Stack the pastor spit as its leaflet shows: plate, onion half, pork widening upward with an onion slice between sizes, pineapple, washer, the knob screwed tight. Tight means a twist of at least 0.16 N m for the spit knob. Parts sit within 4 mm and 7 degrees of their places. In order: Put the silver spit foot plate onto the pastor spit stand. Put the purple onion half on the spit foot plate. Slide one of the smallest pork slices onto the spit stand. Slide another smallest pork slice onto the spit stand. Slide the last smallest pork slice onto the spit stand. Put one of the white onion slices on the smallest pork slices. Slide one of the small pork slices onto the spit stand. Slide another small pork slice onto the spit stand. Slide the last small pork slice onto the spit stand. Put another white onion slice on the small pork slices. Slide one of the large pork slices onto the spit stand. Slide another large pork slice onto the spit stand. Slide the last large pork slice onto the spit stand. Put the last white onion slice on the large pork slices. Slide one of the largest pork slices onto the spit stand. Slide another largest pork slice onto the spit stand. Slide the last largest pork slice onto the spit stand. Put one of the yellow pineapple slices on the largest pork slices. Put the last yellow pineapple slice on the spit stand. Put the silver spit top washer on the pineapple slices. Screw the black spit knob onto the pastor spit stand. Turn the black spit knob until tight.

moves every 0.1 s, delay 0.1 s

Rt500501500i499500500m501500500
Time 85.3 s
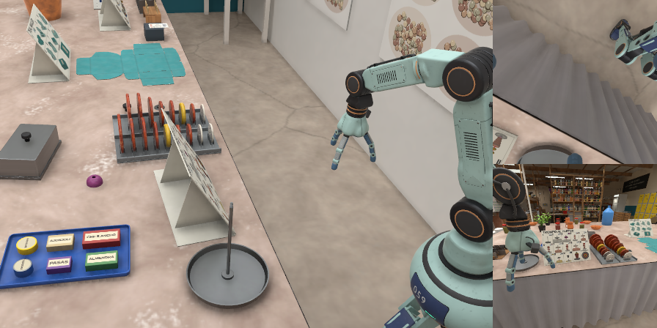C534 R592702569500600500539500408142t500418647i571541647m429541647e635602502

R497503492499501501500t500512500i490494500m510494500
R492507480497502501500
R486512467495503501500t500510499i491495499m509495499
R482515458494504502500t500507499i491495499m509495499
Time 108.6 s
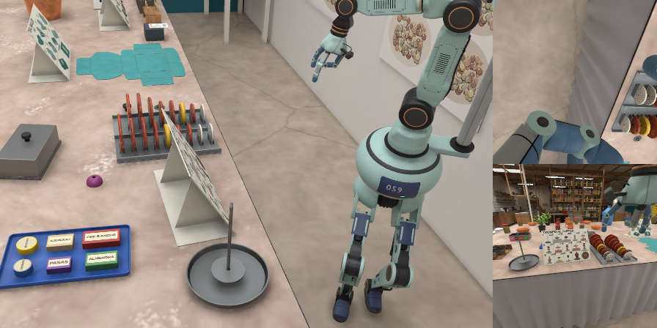C534 R578669651483598501402483505099t500527598i563536647m437537646e669598614

Rt500501502 B451458561
Rt500500501 B450458561
Rt500499498 B451458561
B452459560
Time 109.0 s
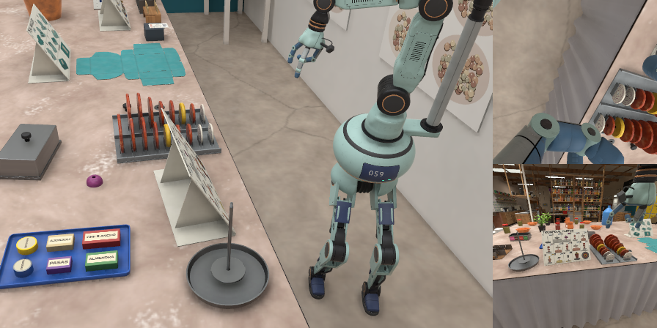C534 R557669660483598497403483484099t500528599i563536647m437537646e653598646

Rt500499498 B453460559
B454461557
B455463555
B456464554
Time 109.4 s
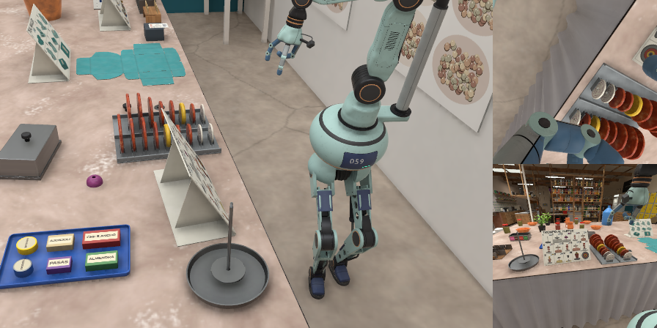C534 R539669664484598494407483467099t500527597i563536647m437537646e636598667

B458465551
Rt500500501 B460467549
B462468548
Rt500501501 B464470545
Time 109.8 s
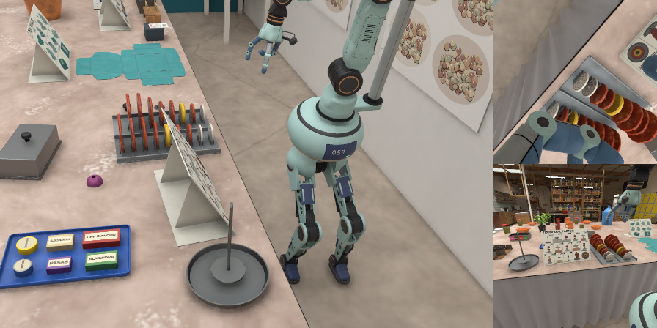C534 R525669665485598492412483455099t500527598i563536647m437537646e622598679

Rt500501502 B465472542
B467473540
B469475538
Rt500499498 B472478534
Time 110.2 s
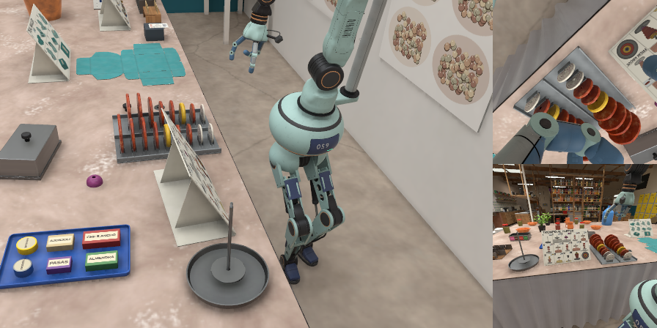C534 R511669664486598490419483444099t500528600i563536647m437537646e606598691

B474479531
Rt500499498 B476481528
B478483526
B482486523
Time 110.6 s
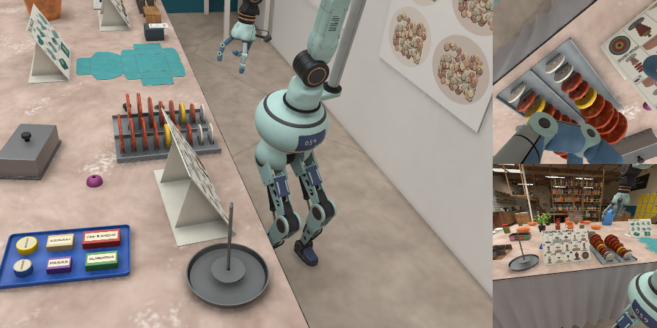C534 R501669662487598489425483437099t500527597i563536647m437537646e593598698

B484488519
B487490516
Rt500500501 B490491513
Rt500501501 B492494509
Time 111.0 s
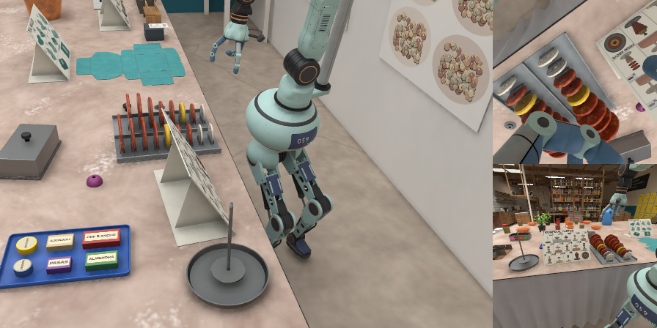C534 R496669661488598488429483432099t500527597i563536647m437537646e583598702

Rt500501501 B495496506
Rt500501501
Rt500501502
Rt500500501
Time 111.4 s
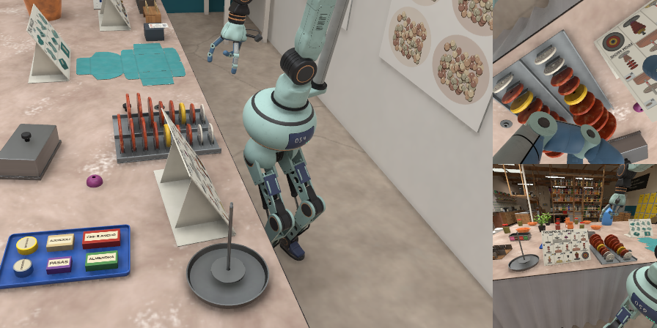C534 R494669660488598488429483431099t500528599i563536647m437537646e581598703

Rt500499498
hold
Rt500499498
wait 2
R488505494500500499500
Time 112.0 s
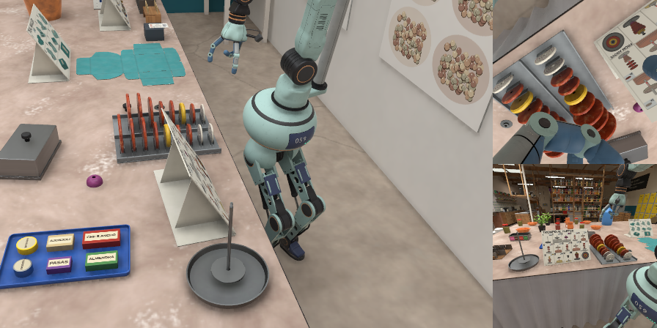C534 R495669660488598488429483431099t500527597i563536647m437537646e581598703

R475511487499501498500
R463515479498502498500t500500501
R456516475497502499500
R452517473496502499500t500501501
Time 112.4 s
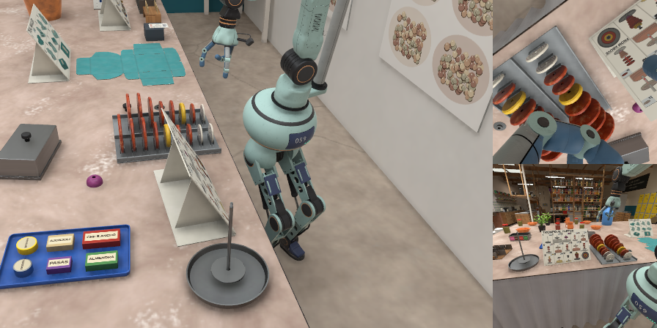C534 R482674654490599486428484433099t500527598i563536647m437537646e564598695

R451518473495503500500t500501502
R450519472494503500500
R451520472494503500500
R451521473494504501500t500499498
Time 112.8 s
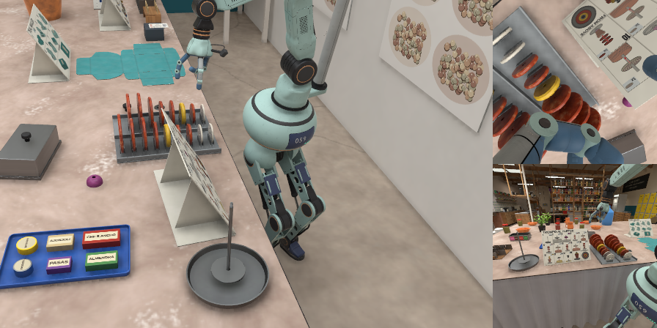C534 R463681643491598481425481437099t500527600i563536647m437537646e547601688

R452522473493505501500
R452523473493505501500t500499498
R452523474493504502500
R451525474492504502500
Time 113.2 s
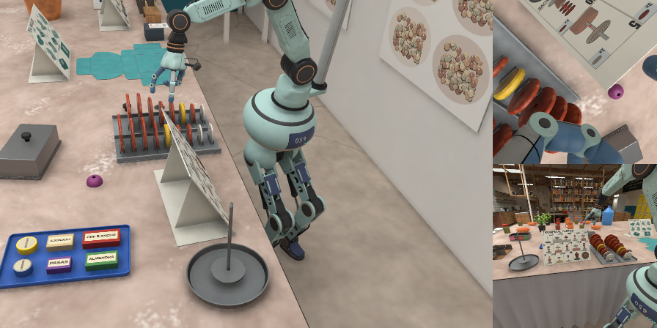C534 R439692630490596473421476444099t500527597i563536647m437537646e522614678

R451526475492504503500
R451526475492504504500
R453527475493503505500t500500501
R454529475493502506500t500501501
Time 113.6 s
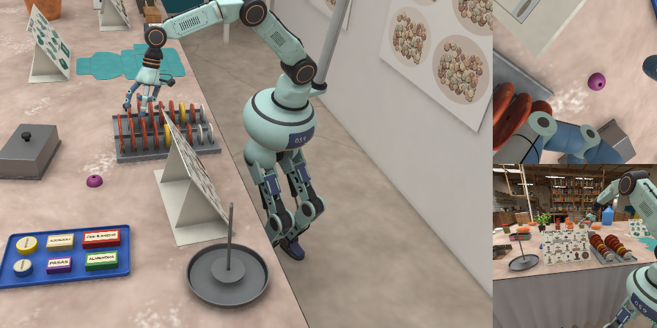C534 R418703619485592464419467451099t500527597i563536647m437537646e504630673

R455530475494500508500t500501501
R456533476495498511500t500501501
R457534476497497514500t500501502
R458536476499495517500t500500501
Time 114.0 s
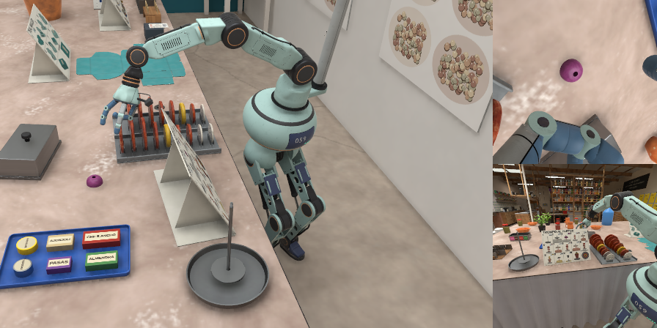C534 R398717609474587458424455453099t500528599i563536647m437537646e491651669

R461537477500493519500t500499498
R470539482500493517500
R480538488501495513500t500499498
R489536494501498508500
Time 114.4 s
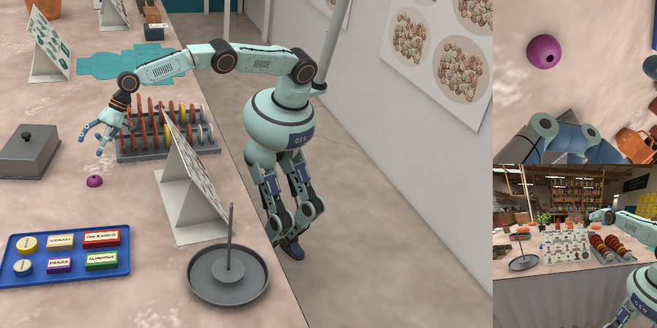C534 R383734601459580456441440446099t500527597i563536647m437537646e485672666

R496533498
R499527499499500502500
R500521500
R500511500t500500501
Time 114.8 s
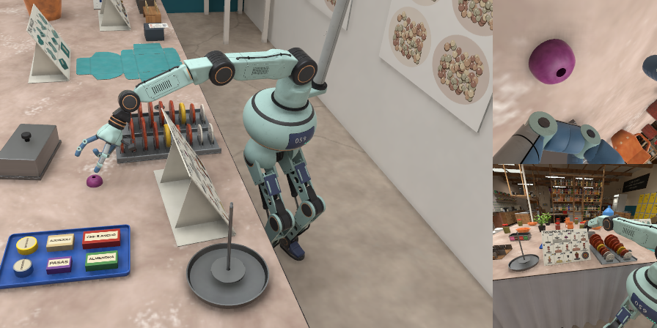C534 R381746600456578456445437445099t500527597i563536647m437537646e484678665

hold
Rt500501501
Rt500501502
Ri493496501m507496501
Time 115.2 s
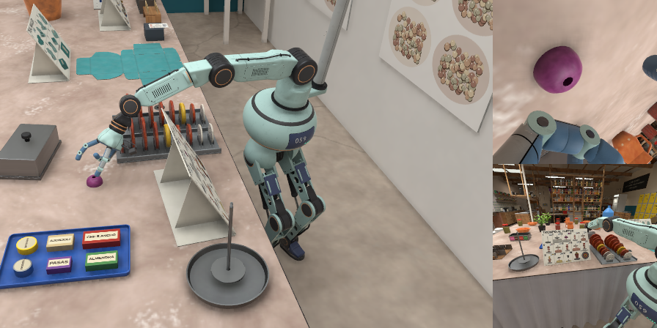C534 R381749600456578455445437445099t500527599i563536647m437537646e484679665

Ri491495501m510494501
Rt500499498i491495501m510494501
Ri493496500m508495500
Ri494497499m506497499
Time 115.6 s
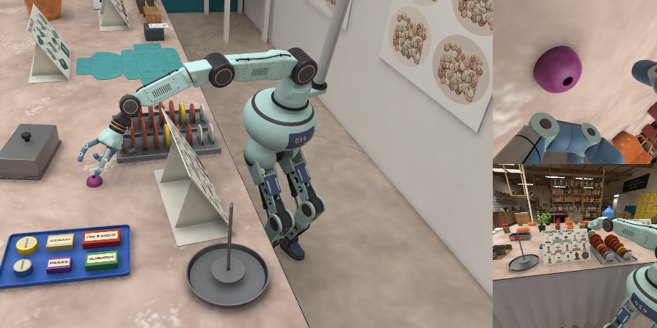C534 R381749600456578455445437445085t500527598i554531648m447531647e484679665

Rt500500499i495497499
Rm502499500
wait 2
Rt500500501
hold
Rt500500502
hold
R500502500t500501502
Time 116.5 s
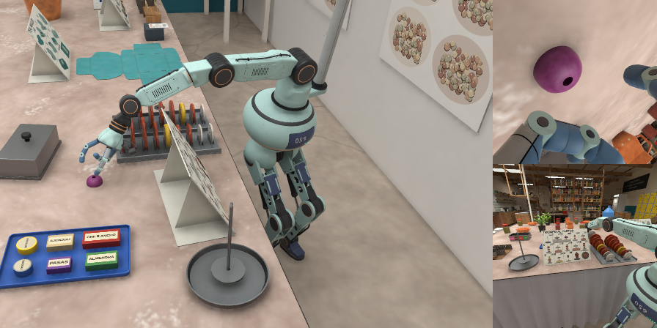C534 R381749600456578455445437445077t500527599i548528647m452528647e484679665

R501510500t500501502
R502519500t500501502
R501525500t500501502
R500526501501500500500
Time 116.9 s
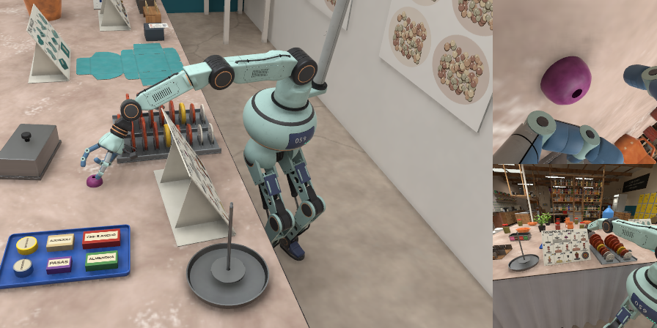C534 R381754600456578455445437445077t500528601i548528647m452528647e484681665

R500523501t500500501
R500517500
R501509500
hold
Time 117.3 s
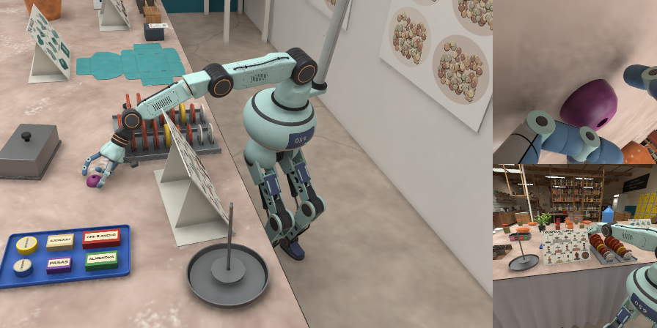C534 R381764600456578456445438444078t500528602i548528647m452528647e484690665

R500500500
hold
hold
Ri491495500m509494500
Ri489493501m512493501
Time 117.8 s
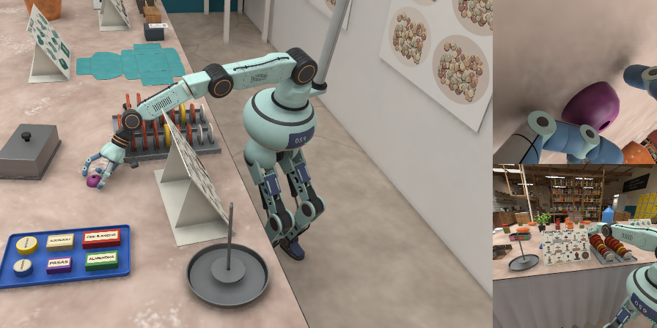C534 R381764600456578456445438444078t500528602i548528647m452528647e484690665

Ri494496503m506496503
Ri494497503m506497503
Ri493496502m507496502
Ri491495501m510495501
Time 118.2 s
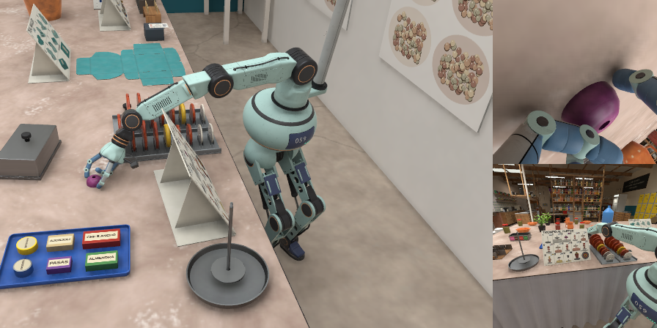C534 R381764600456578456445437444063t500528603i539523649m462522650e484690665

Ri491494501m510494500
Ri491494501m510493500
Ri490493500m510492499
Rm510494499
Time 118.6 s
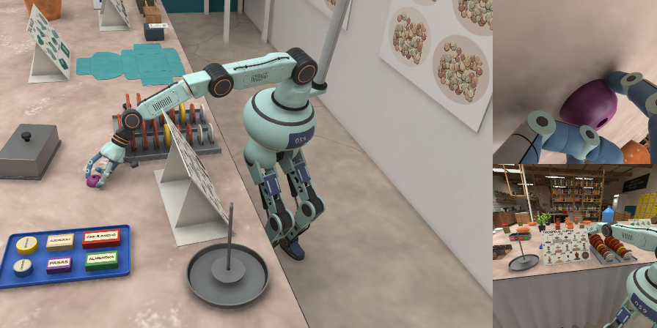C534 R381763600455578456445437445055t500528602i535520651m467519651e484689665

hold
Ri490495499
R501502500i489495498
R501493500m509496498
R500481500i490495498
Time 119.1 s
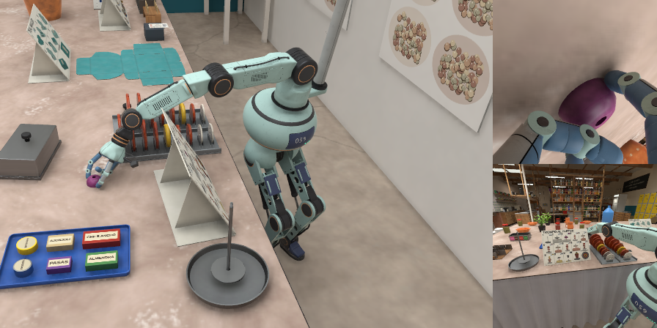C534 R381763600455578455445437445054t500528602i534519652m467518651e484689665

R500465500i491498499m510499499
R500453500i491500499
R500444500
R501442499499500499500
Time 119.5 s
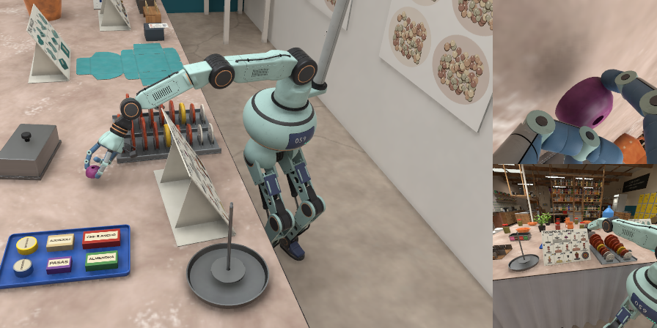C534 R381749600455578456445437445053t500528603i534516652m467516652e485678665

R507442495497502495500
R514446489495505491500
R524453480494507488500
R534461473493507486500
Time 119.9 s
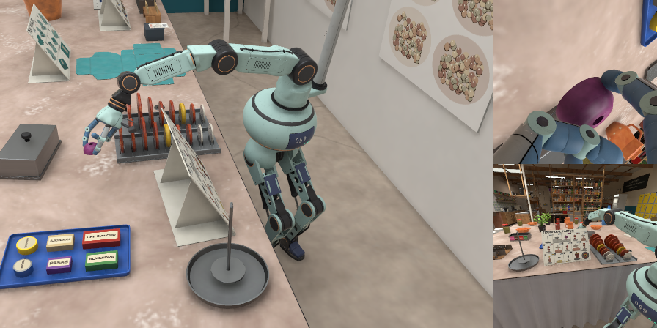C534 R386721596460579453437439451053t500528602i534516652m467517652e488663665

R539466470494506488500
R542469470497504491500
R544471469500502494500
R545473470502500497500
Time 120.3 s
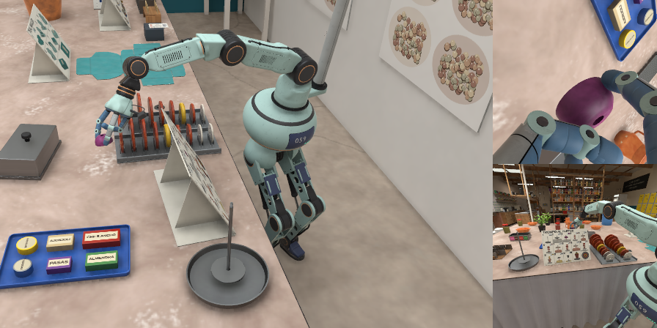C534 R401708584468581450425446461053t500528603i534516652m467517652e495654661

R547475471503498500500
R548477473504497502500
R549478474504496504500
R551479474504494505500
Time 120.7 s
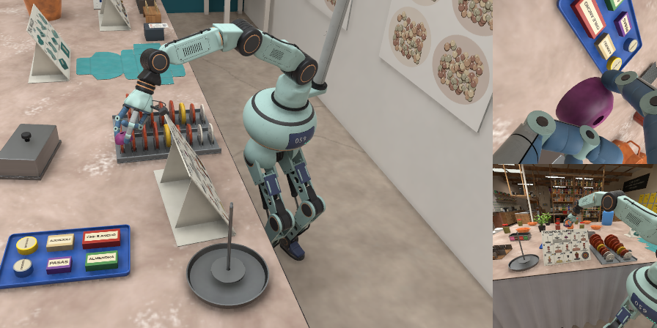C534 R424696570469583454426448456053t500528602i534516652m467517652e512639654

R551480474504494506500
R552482474504493507500
R553485474503493507500
R553487474502493506500
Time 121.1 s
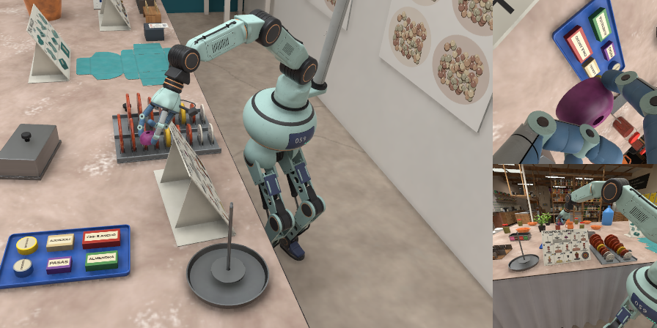C534 R444688559466583455435445448053t500528603i534516652m467517652e524631651

R554489474502492506500
R554492474501492505500
R555496475500493504500
R555498476500493503500
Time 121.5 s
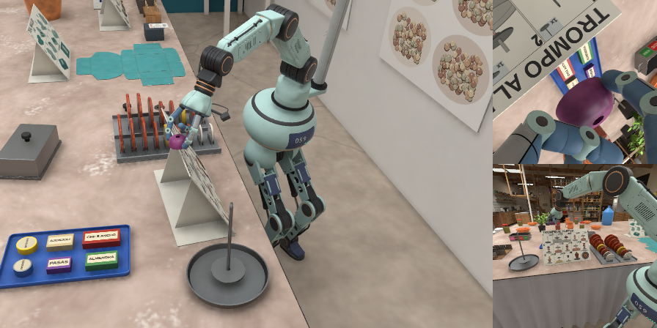C534 R467684548463581453446441440053t500528602i534516652m467517652e537626649

R549498480499494502500
R543498483499495501500
R532497487499496501500
R522497491
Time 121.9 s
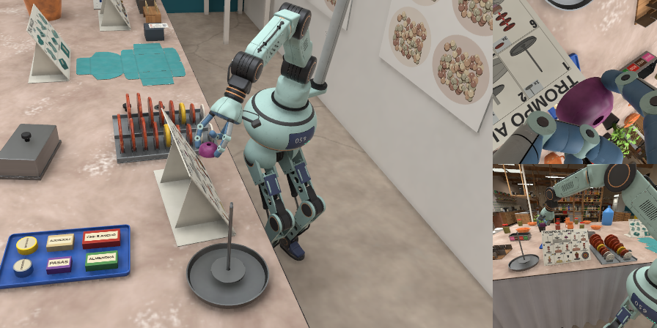C534 R488683538465579450454438436053t500528602i534516652m467517652e547624648

R511498495499499500500
hold
hold
hold
